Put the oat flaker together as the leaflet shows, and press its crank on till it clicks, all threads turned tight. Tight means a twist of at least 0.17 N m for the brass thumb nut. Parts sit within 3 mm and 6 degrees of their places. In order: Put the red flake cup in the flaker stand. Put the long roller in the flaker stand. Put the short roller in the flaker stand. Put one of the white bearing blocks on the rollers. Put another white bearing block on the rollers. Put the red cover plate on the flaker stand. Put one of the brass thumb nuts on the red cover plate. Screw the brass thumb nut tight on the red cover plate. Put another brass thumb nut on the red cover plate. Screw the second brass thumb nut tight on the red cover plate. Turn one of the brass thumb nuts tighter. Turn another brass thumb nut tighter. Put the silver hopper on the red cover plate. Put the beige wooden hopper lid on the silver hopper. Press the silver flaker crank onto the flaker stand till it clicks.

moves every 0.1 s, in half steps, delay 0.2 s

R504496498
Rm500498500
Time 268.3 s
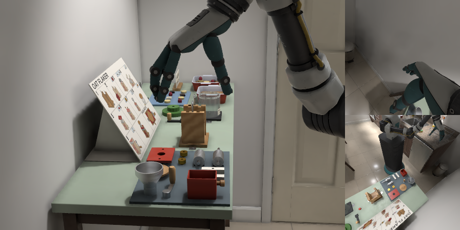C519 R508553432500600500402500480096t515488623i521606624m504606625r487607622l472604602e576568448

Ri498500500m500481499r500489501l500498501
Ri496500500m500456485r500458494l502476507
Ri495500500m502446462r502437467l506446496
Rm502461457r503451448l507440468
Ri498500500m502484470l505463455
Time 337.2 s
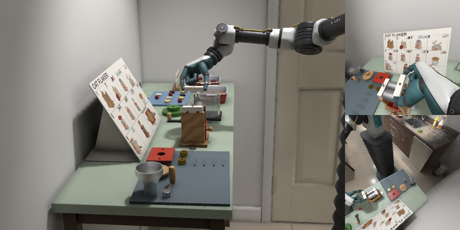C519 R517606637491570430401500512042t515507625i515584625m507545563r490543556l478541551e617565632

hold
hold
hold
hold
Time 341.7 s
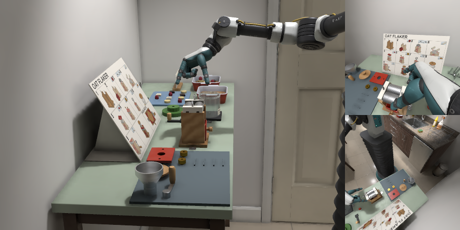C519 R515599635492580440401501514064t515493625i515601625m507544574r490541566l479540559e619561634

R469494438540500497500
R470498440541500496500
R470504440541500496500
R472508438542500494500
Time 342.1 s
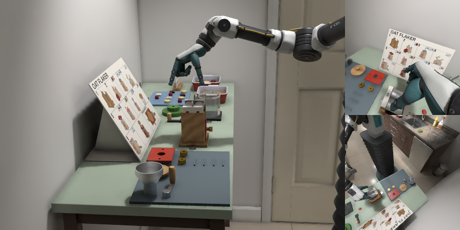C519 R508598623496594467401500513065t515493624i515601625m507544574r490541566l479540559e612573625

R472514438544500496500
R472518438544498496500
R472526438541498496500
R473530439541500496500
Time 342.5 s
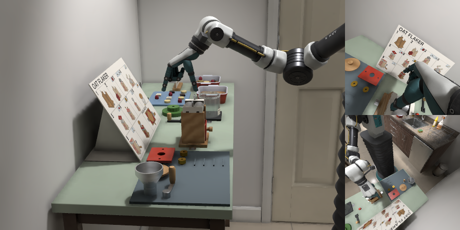C519 R502601612499600494401500513065t515493624i515601625m507544574r490541566l479540559e599587604

R473536439541500496500
R473540439542500494500
R472544441542500494500
R472548441542500494500
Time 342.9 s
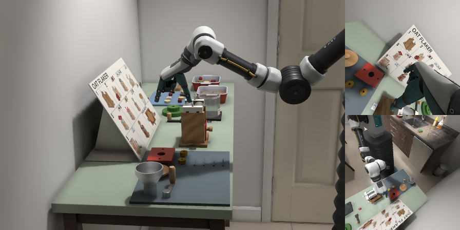C519 R497607602502599517401499513065t515493624i515601625m507544574r490541566l479540559e593593586

R475554441542500494500
R475560441541498496500
R475566444541498496500
R478564449537498498500
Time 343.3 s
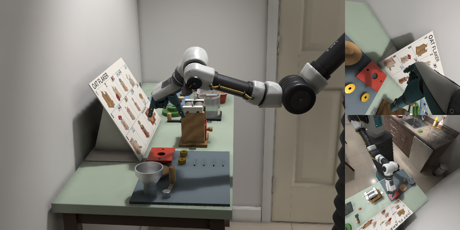C519 R491617592506590543401501513065t515493624i515601625m507544574r490541566l479540559e589594564

R482556460528500498500
R490538475518500500500
R496518489
R503502497
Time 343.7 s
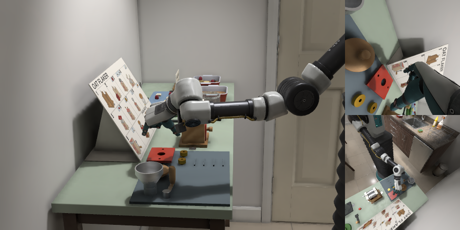C519 R487630583508578562401500512065t515493624i515601625m507544574r490541566l479540559e587592552

hold
hold
hold
hold
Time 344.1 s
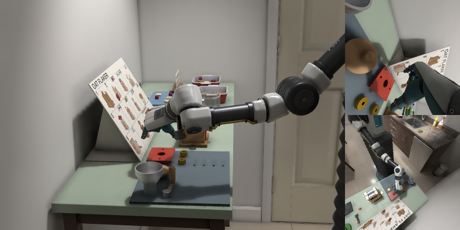C519 R487631583507577564401500512065t515493624i515601625m507544574r490541566l479540559e586591551

R502520504
R502544510500498500500
R504562514
R502560513
R503552508
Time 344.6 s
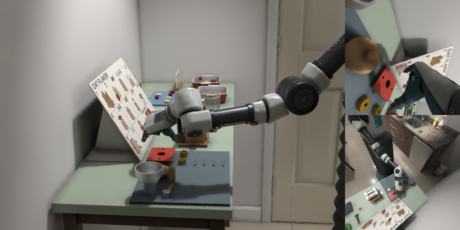C519 R487635584507577564401500512065t515493624i515601625m507544574r490541566l479540559e586591552

R504536501
R504520498
hold
hold
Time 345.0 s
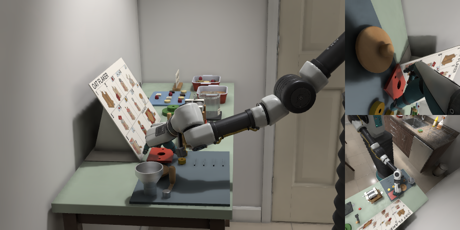C519 R487646586507577564401500511065t515493624i515601625m507544574r490541566l479540559e585590554

Rt500505500i500495500
Rt500511500i500489500
Rt500510500i500489500
Rt500501500i500498500
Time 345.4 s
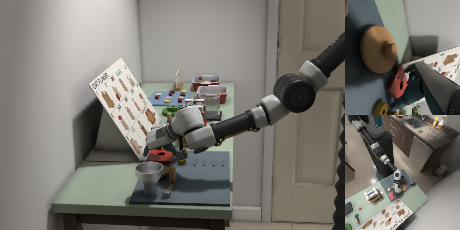C519 R487647586507577564401500511062t515494625i515599626m507544574r490541566l479540559e585590554

Rt500508501i500491501m500500498r500500498l500500499
Rt501518501i501482501m500500497r500500497l500500497
Rt501522500i502479500m500500497
Rt501523500i502479500m500500497r500500497l501500498
Rm500500497r500500497l501501498
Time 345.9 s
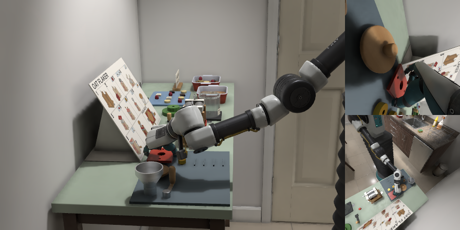C519 R487647586507577564401500511051t515501625i515591626m507544572r490540563l479540557e585590554

Rm500500497l501501498
Rm500500497r500500497l500500498
Rm500500497l500500498
hold
Rm500500497r500501498l500501498
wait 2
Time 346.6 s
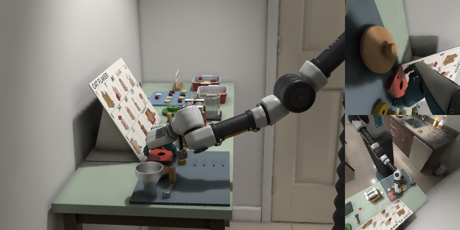C519 R487647586507577564401500511051t515502625i516591626m507544566r490540559l479540553e585590554

R503486500i501478499m500501499r499501499l500501499
R501474498
R501458496
R502444494r500501499
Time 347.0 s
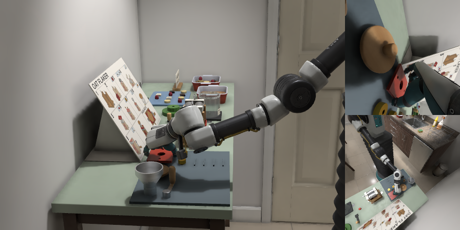C519 R487646586507577564401500511051t515502625i516591626m507544563r490542557l478542551e585591554

R504422493
R505402497500502500500
R511392515500504500500
R520396538500506500500
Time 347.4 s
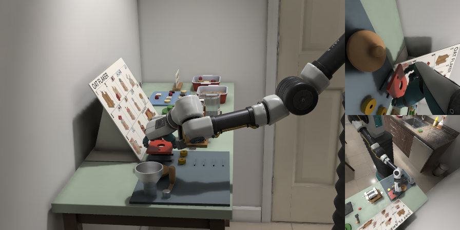C519 R487637585507577564401500511051t516502625i516590626m507545563r490542556l478542551e587592553

R527402558500508500500
R531408565500510500500
R534412570500510500500
R539418571499508502500
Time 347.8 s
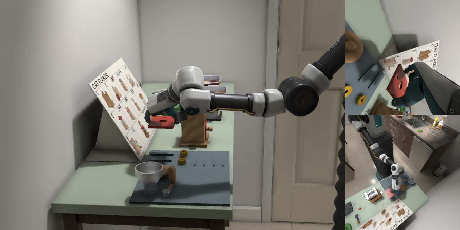C519 R490618591509577563401499514051t516502625i516590626m507545563r490542556l478542551e587593556

R543422575499506502500
R552430577
R559450578
R568474578501498498500
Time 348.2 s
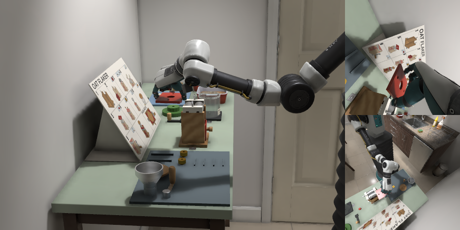C519 R497602606511578562402499520051t516502625i516590626m507545563r490542556l478542551e588593566

R567512566501494498500
R563544550503490497500
R547558528503490497500
R531548514
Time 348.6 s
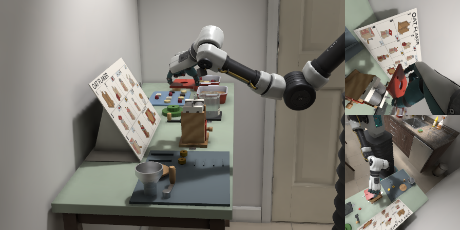C519 R509597621511578562402499518051t516502625i516590626m507545563r490542556l478542551e596597582

R513526503
R504508498
R501498498500498500500
hold
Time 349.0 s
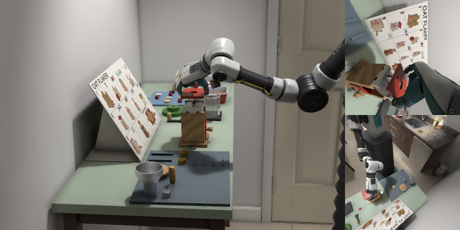C519 R516607625509577563401500514051t516502625i516590626m507545563r490542556l478542551e607601589

hold
hold
R501504496503500500500
R500514497504500501500
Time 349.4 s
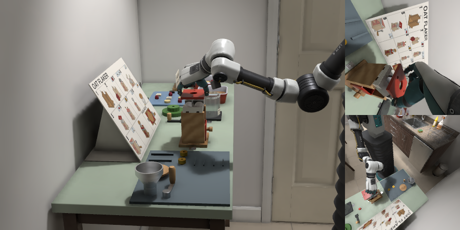C519 R516608625508577563401500513051t516502625i516590626m507545563r490542556l478542551e608601590

R501518496
R501512498
R501506498
hold
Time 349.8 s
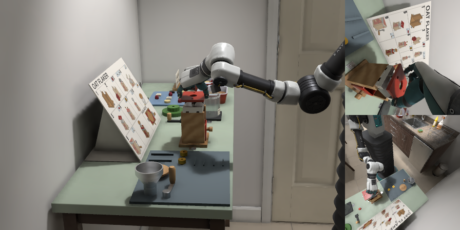C519 R515611625508576565401500513051t516502625i516590626m507545563r490542556l478542551e609602588

hold
hold
R503504497
R503512497
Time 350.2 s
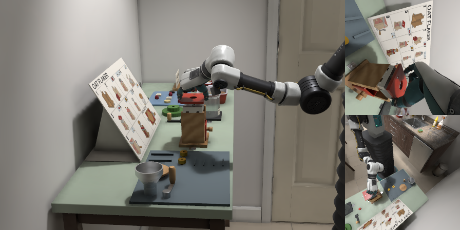C519 R515612625508576565401500513051t516502625i516590626m507545563r490542556l478542551e609602588

R503516497
R501510498t501517500i500484500
R501504498t500506500i500495500
Rt500499500i500501500
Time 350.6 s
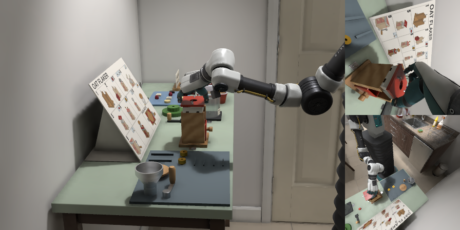C519 R515615625508576565401500513051t516502625i516590626m507545563r490542556l478542551e610603588

Rt500497500i500503500
Rt500496500i500504500
hold
Ri500504500m500499504r500498502l500499501
Rt500499500m500500506r500498506l501498505
Rt500499500i500502500m500500506l500499503
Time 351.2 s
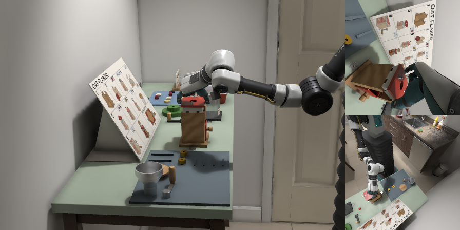C519 R515615625508576565401500513059t515496625i515597625m507544564r490542556l478542551e610603588

Rt500499500i500501500m500500506l501498505
Rt500499500m500499505r500500502l500499504
Rr500500502
Rm500500502r500500502
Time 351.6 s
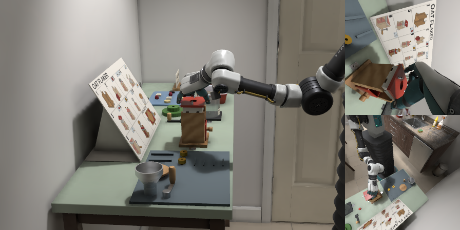C519 R515615625508576565401500513061t515495625i515599625m507544571r490540562l479539556e610603588

Rr500500502l501500501
Rr500500502l501500501
Rr500500502
R503482497
R503456497
R498428487t500511500i500488500
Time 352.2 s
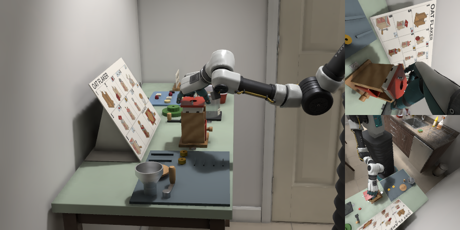C519 R515615625508576565401500513062t515495625i515599625m507544574r490540566l479539559e610603588

R494414473494498500500
R487432454486492498500t500510499i500490499
R479474439476486497500t500509500i500490500
R473518428469482496500t500511500i500488500
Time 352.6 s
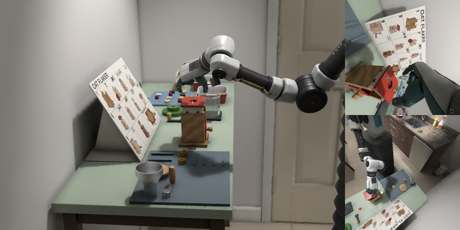C519 R514602622507577563401500512046t515505625i515588626m507544574r490540566l479539559e606601587

R474538424463482497500t500511500i500488500
R478546419463482497500t500509500i500495500
R480550416462482498500t500499500i500498500
R484556412462482498500t500505499i500491499m500500499r500500499l500500499
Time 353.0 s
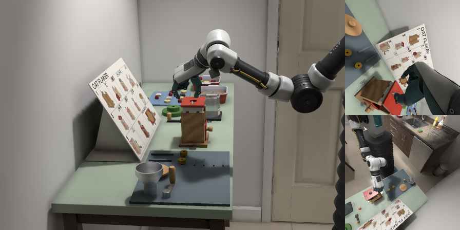C519 R508608606503590543400504498026t515518625i515574625m507544574r490540566l479539559e600599582

R487558412462484498500t500501500i500497500m499500500r500499500l500499500
R490562411463486500500t501511498i501491498m500500499r500500499l500500499
R491562413463488500500t500501500i500504500m500500501r500500501l500500501
R495558424469490499500
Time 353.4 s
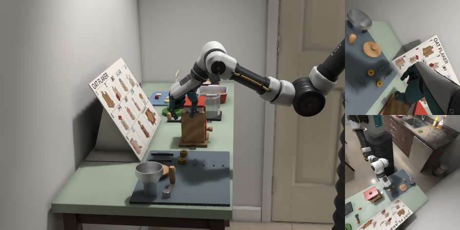C519 R505618590500598522401503488021t515520624i515569625m506544574r490540566l479539559e601601579

R499548441476492500500i499505501
R500530463486494501500
R502512483
R502500494497500500500
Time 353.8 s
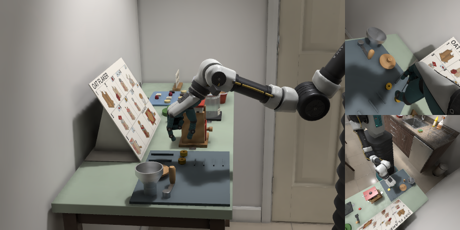C519 R504630575500600502402500480021t515521624i515572625m506544574r490540566l478539560e603603574

hold
R501496498500500500500
R501500498
R501520498
R501546498
